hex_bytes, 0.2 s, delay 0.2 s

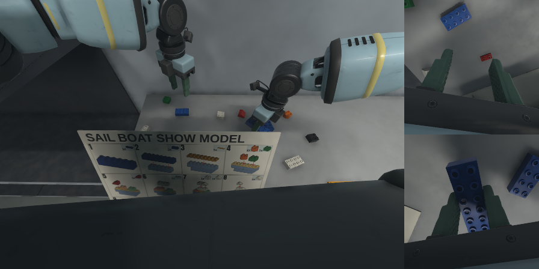R 217 428 303, 0 100 0, 74 0 68, 31. L -77 320 390, 1 100 0, 77 -1 -64, 50. Base. Head -4 58. Camera 497, 0 85 53, 100 0 0

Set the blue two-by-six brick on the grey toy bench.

7F27FE8FC7F18139A3FF47EF7539DA802803B768C4800800800800800
